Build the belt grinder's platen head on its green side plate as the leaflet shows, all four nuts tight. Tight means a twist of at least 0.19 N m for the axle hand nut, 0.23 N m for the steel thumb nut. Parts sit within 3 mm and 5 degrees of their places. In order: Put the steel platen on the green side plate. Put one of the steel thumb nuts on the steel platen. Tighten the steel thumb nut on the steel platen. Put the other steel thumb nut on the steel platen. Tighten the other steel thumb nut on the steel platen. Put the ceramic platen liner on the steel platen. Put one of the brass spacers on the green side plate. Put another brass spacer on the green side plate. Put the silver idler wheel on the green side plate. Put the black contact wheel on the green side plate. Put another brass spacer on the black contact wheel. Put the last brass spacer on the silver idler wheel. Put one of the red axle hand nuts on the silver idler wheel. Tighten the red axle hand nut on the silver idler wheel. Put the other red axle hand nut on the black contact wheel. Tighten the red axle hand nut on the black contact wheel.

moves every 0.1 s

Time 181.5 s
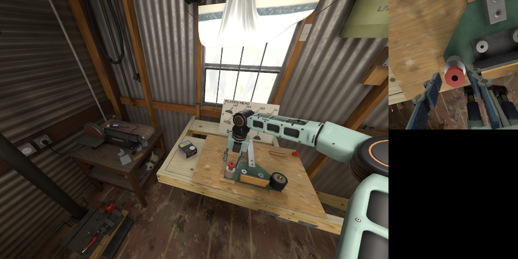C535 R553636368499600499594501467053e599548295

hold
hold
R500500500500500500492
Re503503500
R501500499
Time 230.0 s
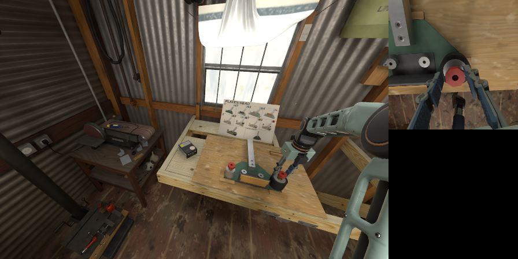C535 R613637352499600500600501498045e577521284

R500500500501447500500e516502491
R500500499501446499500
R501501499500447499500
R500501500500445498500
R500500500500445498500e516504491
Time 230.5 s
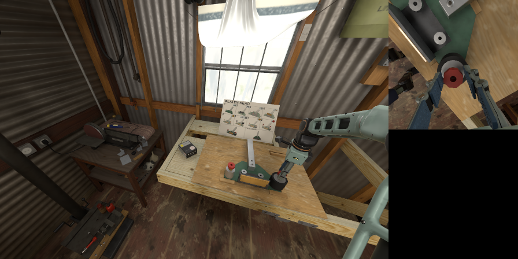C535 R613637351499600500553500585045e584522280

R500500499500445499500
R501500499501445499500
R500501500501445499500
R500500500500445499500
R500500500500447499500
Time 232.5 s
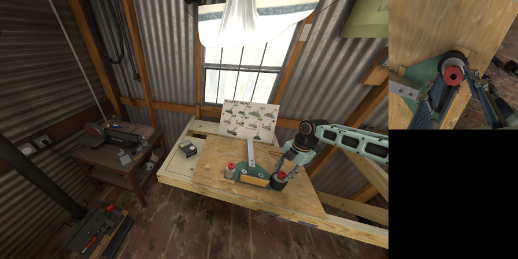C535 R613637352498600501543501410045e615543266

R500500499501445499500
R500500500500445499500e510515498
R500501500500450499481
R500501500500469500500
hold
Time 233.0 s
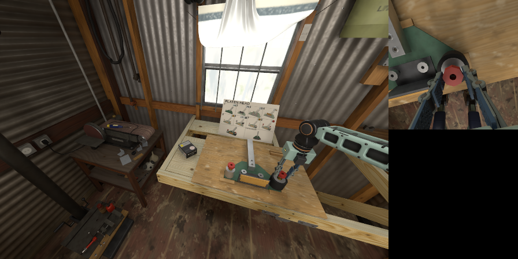C535 R613637351498600500595502469038e620550265

R499499501500508500500
R499499501500521500500
R499499501500535501500e496493501
R499499501500547501500
R499499501500553501500
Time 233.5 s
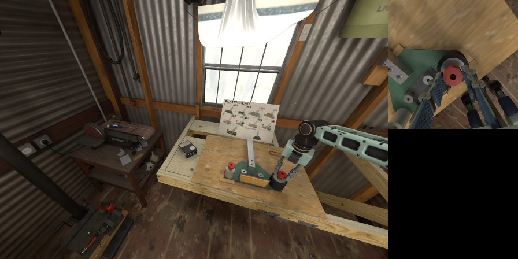C535 R613637351499600500561501421038e617546266

R499499501500554501500e490487503
R500499501500554502500
R500499501500553502500
R500499501500553501500
R500499500500553501500e488486503
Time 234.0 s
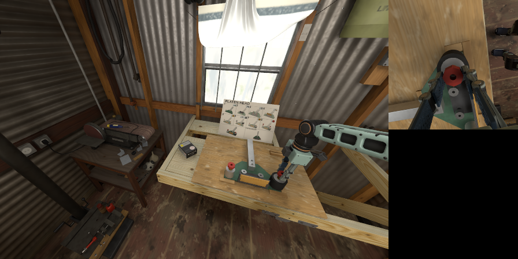C535 R613637352498600501464500407038e611538268

R499499500500553501500
R499499500499553501500e488488505
R499499500499553501500
R499499500499554502500
R499498500500554502500
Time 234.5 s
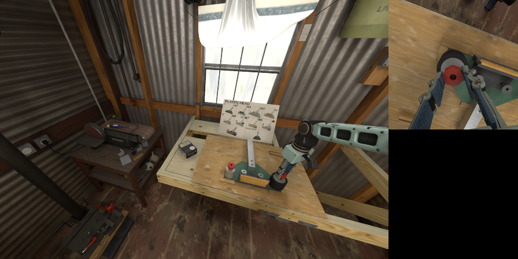C535 R613638351499600501402499482038e603531271

R499498500500553502500e488492505
R499498500500553503500
R498498500500553503500
R498498501500553503500
R498498501501553502500
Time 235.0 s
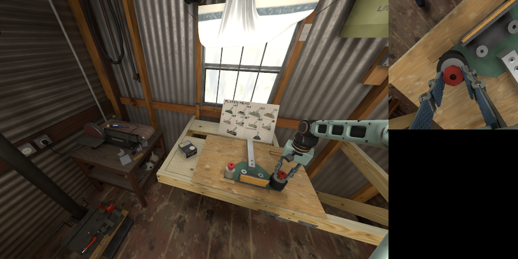C535 R613638351499600500433500574037e595526275

R497498501501553502500e488493504
R497498501501553502500
R497498501501554503500
R497498502501554502500
R497498502501553502500
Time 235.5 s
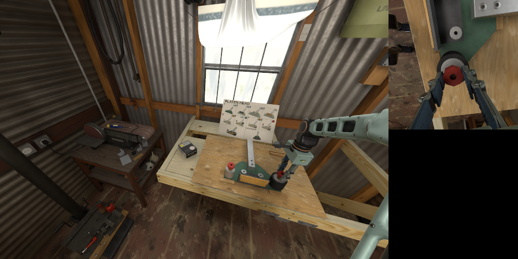C535 R613638351499600499528501596037e588523279

R497498503501553501500e488495504
R497497503501553501500
R497497503501554502500
R497497504501553502500
R497497504500552502500
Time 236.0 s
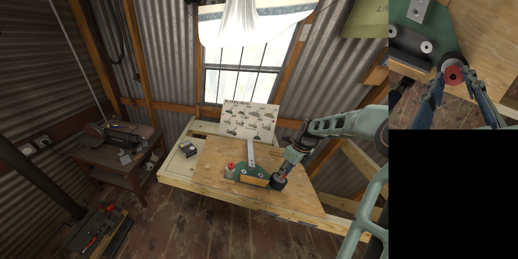C535 R613638351499600500597501526037e580521282

R497497504500554502500
R497497504501549502500
R498497504501530502500
R498497504501509502500
hold
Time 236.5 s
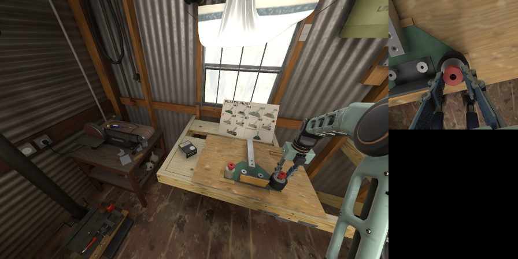C535 R613638351499600499595500469037e575521286

hold
R498497504502497501510
R498497504502491501507
R498497503501472501500
R500500500501454500500
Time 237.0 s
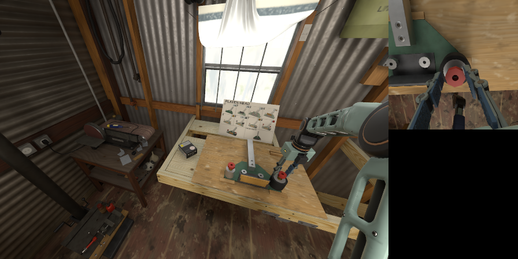C535 R613637352499600500600501498045e577521285

R500501499501447499500
R500501499500446498500e515502492
R500501500500445498500
R501501499500445499500
R501500499500445499500
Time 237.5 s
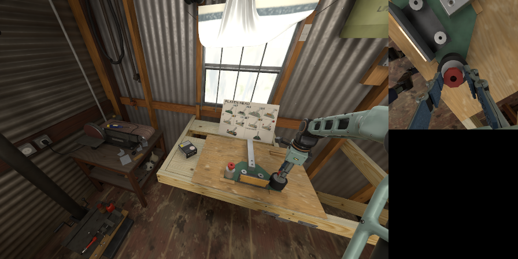C535 R613638351498600500553501585044e584522281

R500499500501446499500
R500500500501445499500e515505491
R500501499500446499500
R500500500500447499500
R500500500500447498500e515506493
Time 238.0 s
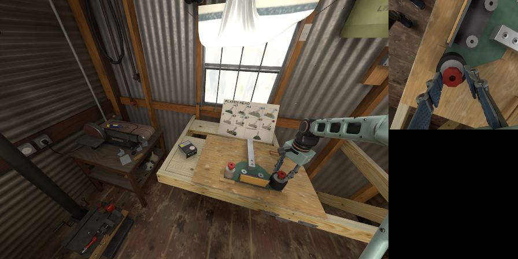C535 R613637351498600500454499589045e591524277

R501500500501446498500
R501500501501446499500
R500501500500445499500
R500501499500446499500e516510493
R500500500500446499500
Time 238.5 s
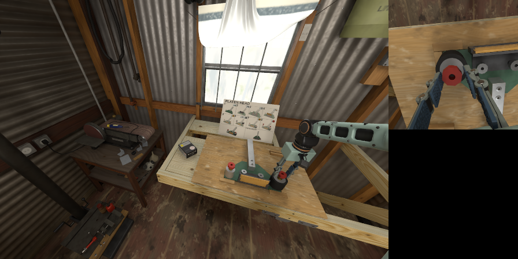C535 R613637351498600501400498505045e599528272

R500500500500447499500
R499500500500446499500e516511494
R500500499500446499500
R500501499501445499500
R500501500501446499500
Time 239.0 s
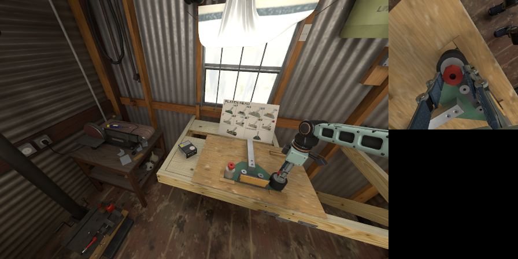C535 R613637351498600501445500417045e607535269

R500500500500446499500e514515495
R500500500500446499500
R500501499500445499500
R500501499501445499500e513515495
R500501500501446499500
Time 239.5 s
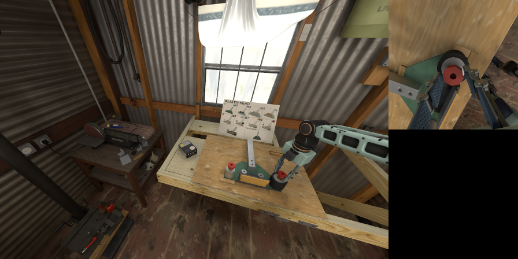C535 R613637351498600501544501410045e615542266

R500500500501446499500
R500500500500446499500e511516497
R500500500500450499481
R501501500500469499500
R500500500
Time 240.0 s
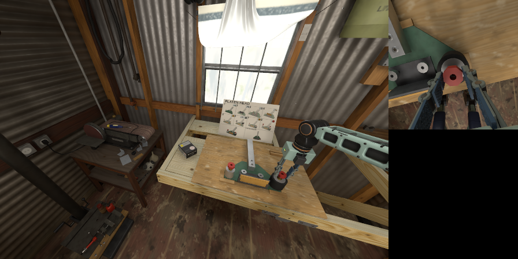C535 R613637351499600500595501469038e619549265

R499500500500508500500
R499500500500521501500
R499500500500535501500e495492501
R499500501500547501500
R499500501500552501500e491488503
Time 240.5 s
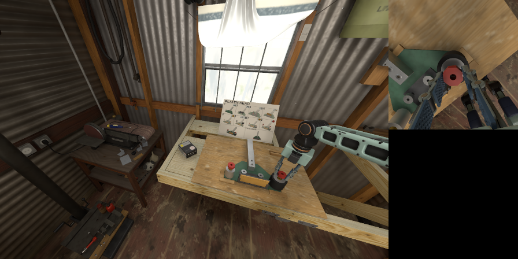C535 R613637352499600500560501420037e617545266

R499500501500554502500
R499500501500553502500
R499499501500552502500
R499499501500553501500e490487502
R499499500500554501500
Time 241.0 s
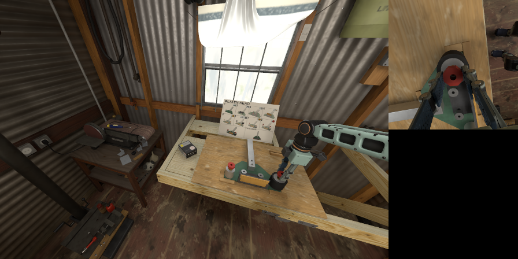C535 R613638351499600500464500407037e610538268

R499499500500554501500
R499499500500554501500
R499499501500553501500e487489505
R499499501500553501500
R499499501500553502500
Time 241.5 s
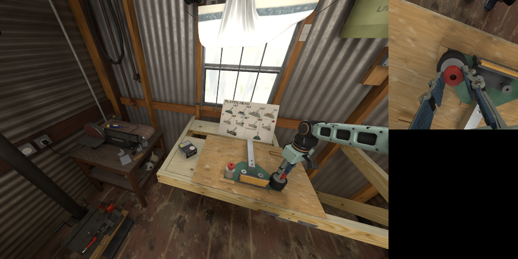C535 R613638351499600501402499482037e603531271

R499499501500554502500
R498498501499553502500e487493506
R498498501499554502500
R498498501500554503500
R498498501501553502500
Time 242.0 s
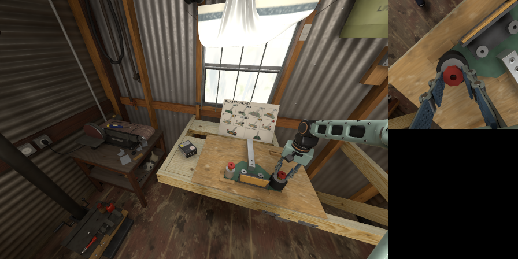C535 R613638351499600500433500574037e595526275

R498498502501553502500
R498498502501553503500e489495505
R498498502501553503500
R498498502501554502500
R497497502501553501500e488495504
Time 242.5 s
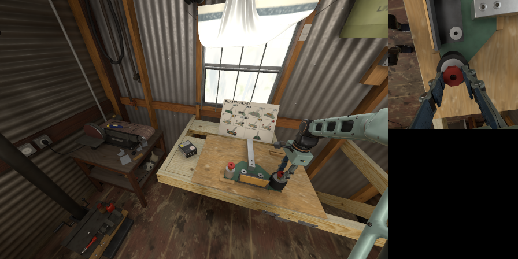C535 R613638351499600499528501596037e587523279

R497497502501553501500
R498497503501553502500
R499497502501553502500
R498497502501552501500
R498497502500554501500
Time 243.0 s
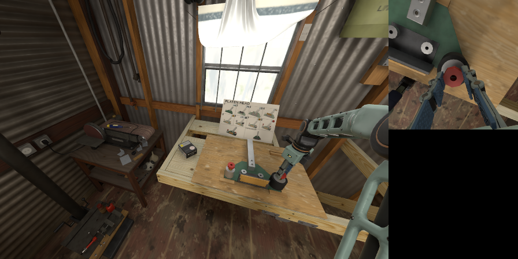C535 R613638351499600500596501527036e580521283

R498497502500554502500
R498497502500549502500
R498497502500530502500
hold
hold
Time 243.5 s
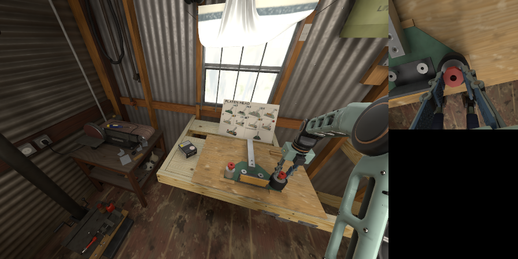C535 R613638351500600500595500470036e574521286

R497497502500500502500
hold
hold
R497497502501496501510
R497497502501490501509
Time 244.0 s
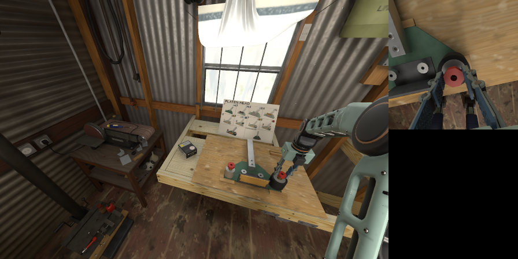C535 R613638351500600501596501472042e574521286

R498497502500474501500
R500500499499457500500
R500501500500450499500
R500501499501450499500
R501500499501450499500e515502491
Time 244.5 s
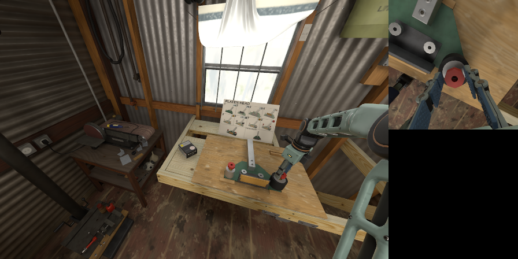C535 R613638352498600501585501552045e579521283

R501500499500449499500
R501500500500450498500
R500500500500450498500
R500500499500449499500e515503492
R500500499500449499500
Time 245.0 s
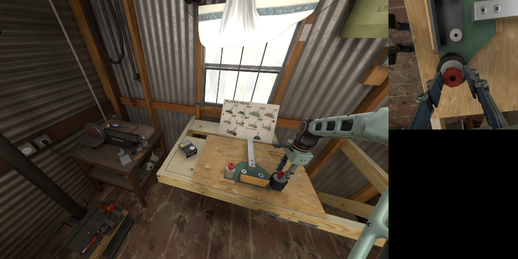C535 R613638351499600500506500600045e586523279

R501501500501449499500
R499501500500449499500
R500500500500449499500e515506493
R500500500500449499500
R501500500500450499500
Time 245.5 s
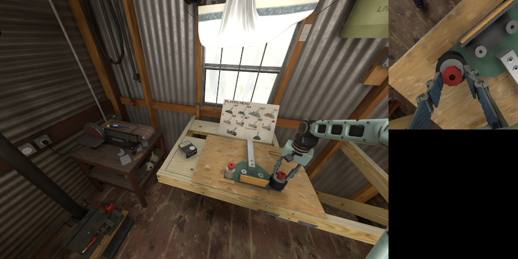C535 R613638352499600500421499561045e594526275

R500500500500450499500
R500500500500449499500e516509492
R500500499501449499500
R500501499501450499500
R500501500500450499500
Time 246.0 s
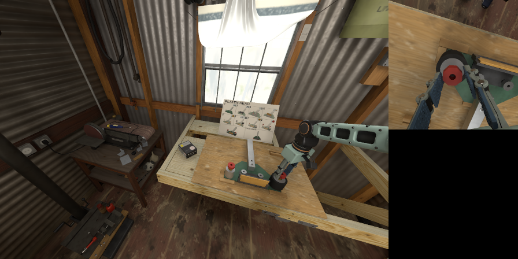C535 R613638351498600501405499469045e601530272

R500501500500450499500
R500500500500449499500e515513494
R500500500500449499500
R500500500500452499481
R500500500500471499500
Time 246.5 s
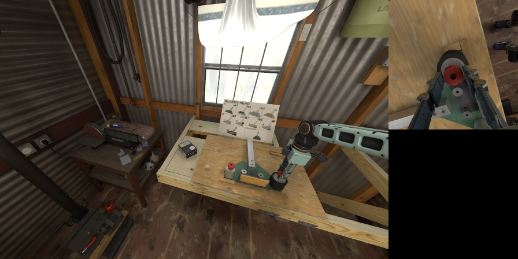C535 R613637351498600500466500406039e609536269

hold
R500500500500508500500
R500500500500521501500
R500500500500536501500e493493502
R500500500500548501500
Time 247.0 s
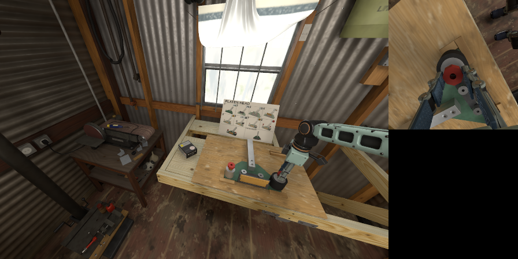C535 R613638352498600501434500425038e607534269

R500500500500553501500
R500500500499554502500
R499500500499554502500e488492506
R499500500499554502500
R499500500500554502500
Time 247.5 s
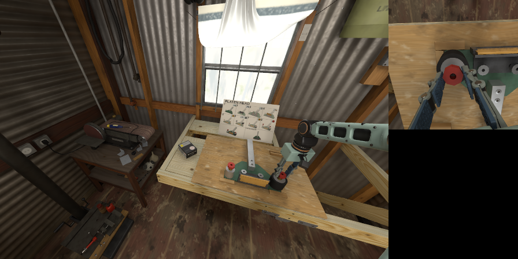C535 R613638352500600501402500518038e599528273

R498500500500553503500
R498499500500555503500
R497499500500554503500e489495505
R497499500501554503500
R497499501501554503500
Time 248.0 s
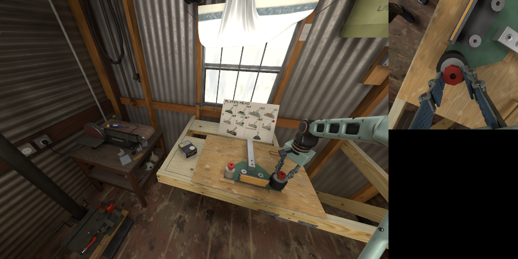C535 R613638351499600500465500594038e591524277

R496499501501553502500
R496499502501555502500
R496499502501555502500
R496499503501554502500e489497505
R496499503501553502500e490498505
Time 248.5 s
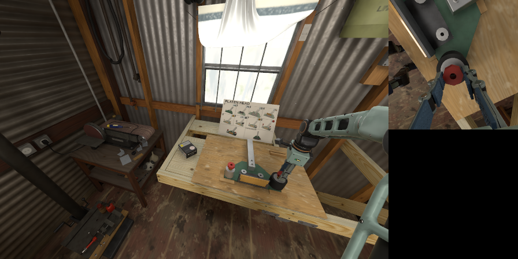C535 R613638351499600500563501578038e583522281

R496499504501553502500e488497506
R496499504500553502500e488498508
R497499505500553503500
R497498505501554503500
R497498505501551503500
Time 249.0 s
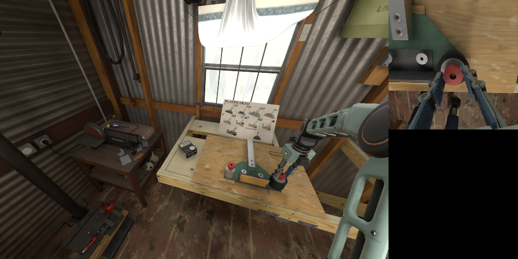C535 R613638350499600500599501487038e576521285

R497498505501531502500
hold
hold
hold
R498498505502497501510
R498498505502491501507
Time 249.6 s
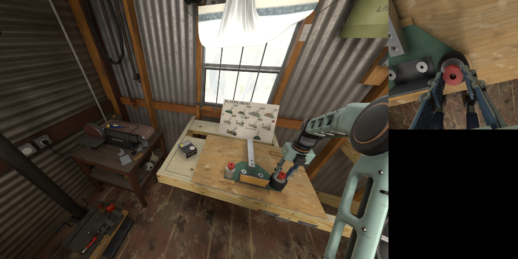C535 R613639350499600499595501470038e574521286

R498498505501474500500
R499499501500457499500
R500499500501450499500e515501491
R501500499501449499500
R501500499500450499500
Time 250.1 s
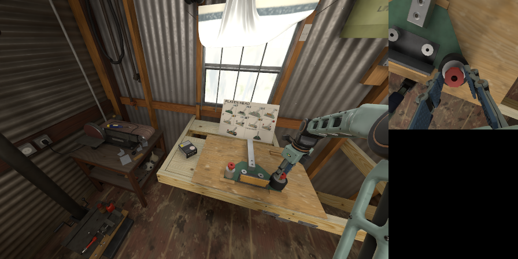C535 R613638352499600501590501543045e580521283

R499501500500450499500
R500501500500450499500
R500500499501450499500e514503492
R500500500501449499500
R500500500500450499500
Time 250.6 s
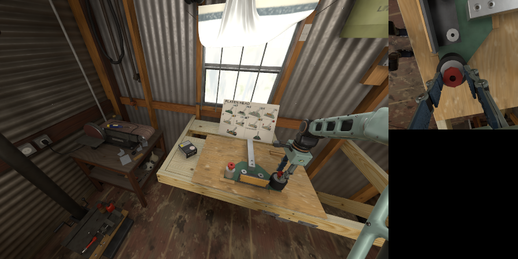C535 R613638352498600501515499599045e587523279

R500500500500451499500
R501500500500450498500e515505492
R501500499501449498500
R500501500500449499500
R500501500500449499500
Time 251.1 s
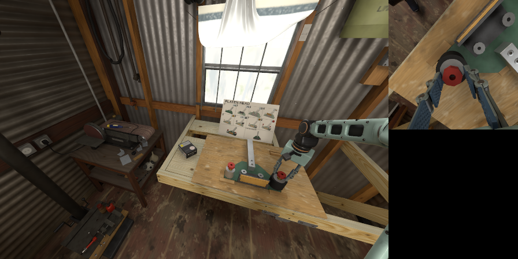C535 R613638351499600501428499569045e594526276

R500500500500454499481
R500500499500470500500
R500500500500491500500
R498500502500508500500
R498500502500520501500e497499502
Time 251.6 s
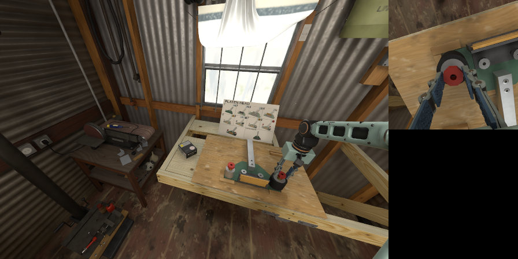C535 R613638351499600500407499536038e596527274

R498500502500534501500
R498500502500545501500
R498500502501550502500
R498500502501550502500
R498500502501550502500e490496505
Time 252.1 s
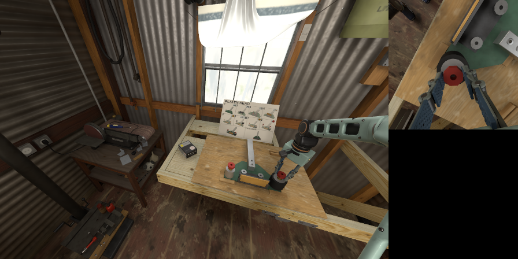C535 R613638351499600500459500591038e590524278

R498500502501551502500
R498500502501551502500
R498500503501549502500
R498500503501543502500
R498500503501537501500
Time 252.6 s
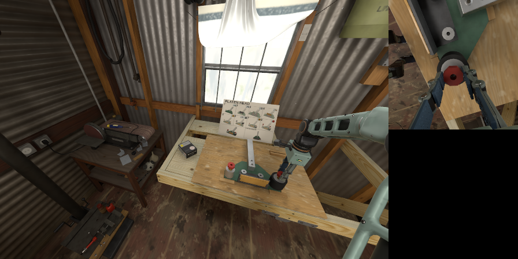C535 R613638351498600500546501589038e584523281

R498500503501534501500
R498500503501531501500
R498499503501520501500
hold
hold
